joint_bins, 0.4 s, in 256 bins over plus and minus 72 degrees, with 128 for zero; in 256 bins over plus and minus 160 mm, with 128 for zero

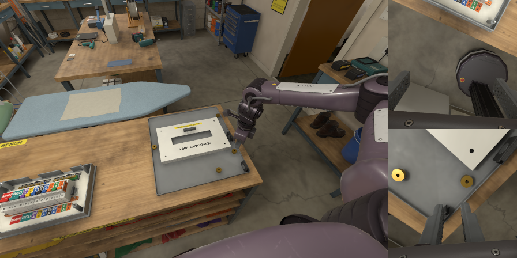R joints 92 62 -115 90 -66 1 -101, 473 -377 985, 1 1 -100, 64 -77 0, 22. L joints 4 127 -7 117 -69 32 132, 365 428 1222, 0 0 -100, 22 -98 0, 110. Torso joints 888. Base. Head -21 49. Camera 126 -33 1597, 62 -23 -75, -35 -94 0

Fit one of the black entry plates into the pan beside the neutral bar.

128 128 128 128 128 128 128 51 128 128 128 128 128 128 128 255 128 123 118 125 128 128
